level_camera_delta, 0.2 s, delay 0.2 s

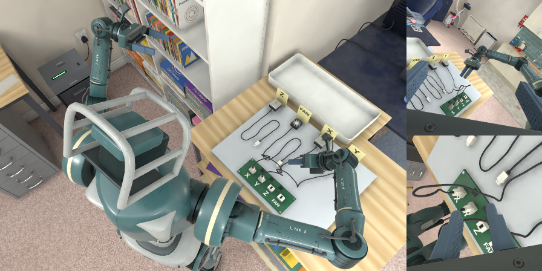R 266 1065 462, -56 76 32, 83 52 21, 30. L -206 715 754, 93 12 -34, -27 -37 -89, 110. Base. Camera 1236, -7 87 48, 100 8 0

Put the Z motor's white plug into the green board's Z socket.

R498504565469518501500 L500500500
